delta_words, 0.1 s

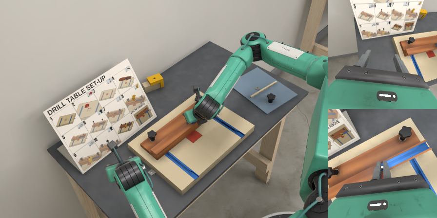R 41 1096 998, -24 82 52, 90 -1 43, 6. L -219 994 706, -30 67 68, 92 2 38, 70. Base. Camera 2013, -5 72 69, 100 7 0

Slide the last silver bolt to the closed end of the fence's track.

R near 1 tipaway 0 open 18 L right 0 B500500500
